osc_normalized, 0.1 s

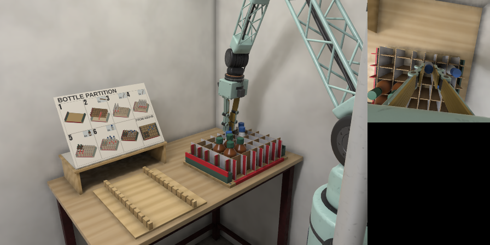R 730 -244 148, 12 0 -99, 0 -100 0, 28. Camera -199 757 620, 75 -58 -31, -62 -78 -4

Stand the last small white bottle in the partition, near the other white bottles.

[0.000, 0.000, 0.000, 0.000, 0.000, 0.000, 0.54]
